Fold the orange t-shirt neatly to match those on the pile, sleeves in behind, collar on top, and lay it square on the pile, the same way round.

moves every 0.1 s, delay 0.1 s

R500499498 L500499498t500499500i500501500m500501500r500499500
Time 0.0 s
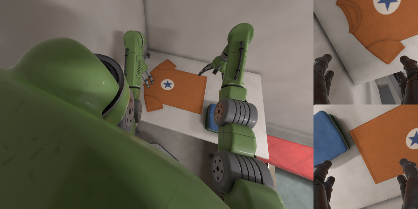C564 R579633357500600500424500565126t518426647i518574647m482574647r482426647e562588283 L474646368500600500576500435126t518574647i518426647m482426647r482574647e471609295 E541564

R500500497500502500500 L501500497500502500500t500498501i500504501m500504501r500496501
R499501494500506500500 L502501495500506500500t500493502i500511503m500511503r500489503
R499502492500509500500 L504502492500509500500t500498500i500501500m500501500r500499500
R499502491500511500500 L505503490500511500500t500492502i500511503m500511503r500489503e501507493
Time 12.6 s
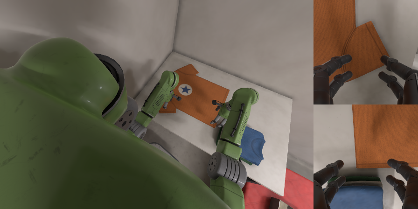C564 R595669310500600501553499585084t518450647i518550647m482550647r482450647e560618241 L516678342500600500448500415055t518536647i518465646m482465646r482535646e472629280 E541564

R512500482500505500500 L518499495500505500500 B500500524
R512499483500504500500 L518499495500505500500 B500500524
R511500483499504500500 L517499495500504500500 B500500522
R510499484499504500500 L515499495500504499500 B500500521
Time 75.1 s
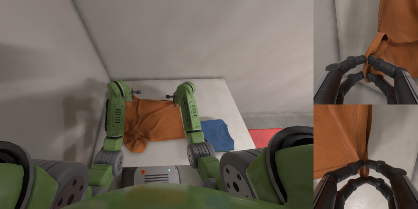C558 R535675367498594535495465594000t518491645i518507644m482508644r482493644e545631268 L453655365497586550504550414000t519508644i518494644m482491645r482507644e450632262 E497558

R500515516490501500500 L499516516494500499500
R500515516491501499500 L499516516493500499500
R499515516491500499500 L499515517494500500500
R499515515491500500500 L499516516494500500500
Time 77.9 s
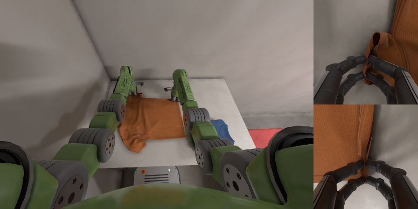C558 R535689379500600500496500600000t518491645i518507644m482508644r482492644e542617302 L452686393499599514504514401000t519508645i518494644m482492645r482508645e451610308 E497558

R500496497 L502481477
R500496497 L502481477498499499500
R500496498 L503481477
R500496498 L502481478497500500500
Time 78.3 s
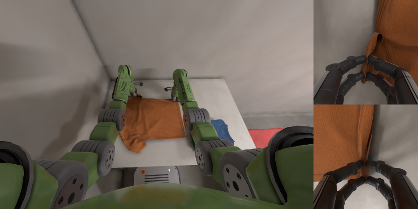C558 R535687379500600500496500600000t518491645i518507644m482508644r482492644e542617302 L453678384500599512506512401000t519508645i518494644m482492645r482508645e451616299 E497558

R500496498 L502482478497500500500
R500496497 L503482479497499500500
R501495496e500500501 L503485481497499500500e501496492
R501494494500499499500e500502497 L503487483496499500500e501495498
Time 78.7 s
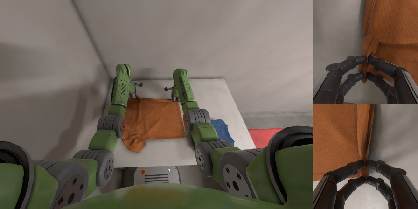C558 R535686378500600500496500600000t518491645i518507644m482508644r482492644e542617301 L454672376500600509506509401000t519508645i518494644m482492645r482508645e451618293 E497558

R501494493 L502488484496499500500
R500495492500499500500 L502489484496499500500
R500494493 L502488485497499500500
R500493493500498500500 L503488485497499500500
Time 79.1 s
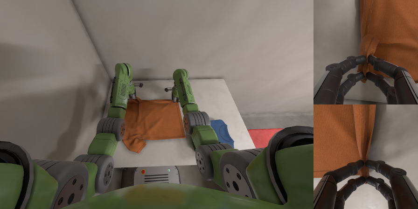C558 R535684376500600500494500600000t518491645i518507644m482508644r482492644e543619298 L455667370500600504508504400000t519508645i518494644m482492645r482508645e451618290 E497558

R501494493 L503489484496499500500
R501495493 L502489485496499500500
L501493491
R500498498
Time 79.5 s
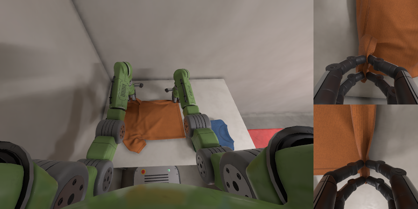C558 R535683374500600500493500600000t518491645i518507644m482508644r482492644e543619296 L456664364500600501509501400000t519508645i518494644m482492645r482508645e452617288 E497558

R500499499499499500500 L500499499
hold
R500499499500500500500
hold
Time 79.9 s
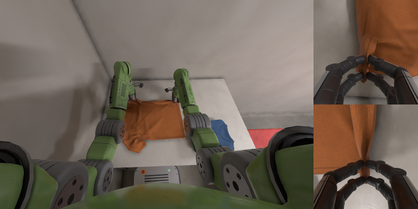C558 R535683373500600500492500600000t518491645i518507644m482508644r482492644e543619296 L456664364500600500509500400000t519508645i518494644m482492645r482508645e452616288 E497558

hold
hold
hold
hold
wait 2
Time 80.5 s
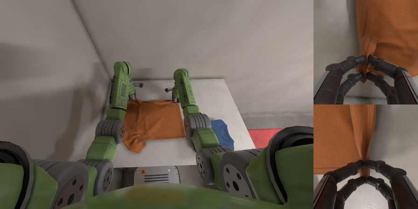C558 R535682374500600500492500600000t518491645i518507644m482508644r482492644e543619296 L456664364500600500509500400000t519508645i518494644m482492645r482508645e452616289 E497558

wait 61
R500501497 L501503492500499500500
R500503495500499500500 L502506486
R501504493 L502507483500499500500
R501503493 L502507483
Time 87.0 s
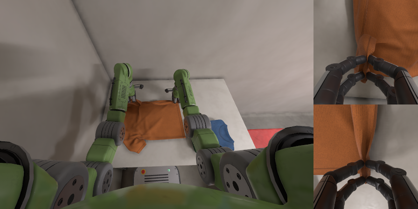C558 R535683373500600500492500600000t518491645i518507644m482508644r482492644e543620295 L456665362500600500510500400000t519508645i518494644m482492645r482508645e452618286 E497558

R501504494500499500500 L502507483
R500504494 L502508483500499500500
R500503496 L502510484
R500502497 L502513483
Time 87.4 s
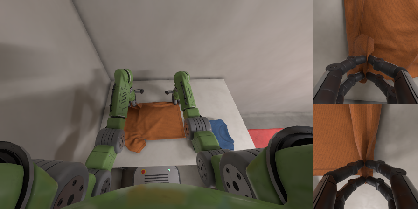C558 R535685370500600500491500600000t518491645i518507644m482508644r482492644e543622293 L457669354500600500511500401000t519508645i518494644m482492645r482508645e452623278 E497558

R500502498 L502514483
R500502498500499500500 L501514483
R500502498 L501514483499499500500
R500502497 L502514484
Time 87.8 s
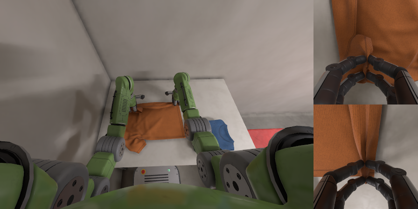C558 R536686370500600500490500599000t518491645i518507644m482508644r482492644e543622293 L458675348500600500511500401000t519508645i518494644m482492645r482508645e452627271 E497558

R500502497 L502514484
R500502498 L502514483
R500502498 L501514483
R500502498 L502514484
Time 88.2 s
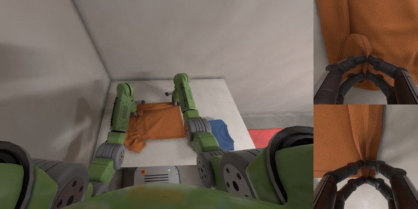C558 R536688369500600500490500599000t518491645i518507644m482508644r482492644e543622293 L458680342500600500512500401000t519508645i518494644m482492645r482508645e451630266 E497558

R500502498500499500500 L502514484500499500500
R500501498 L501513484
L501508490
R500500499 Le499496496
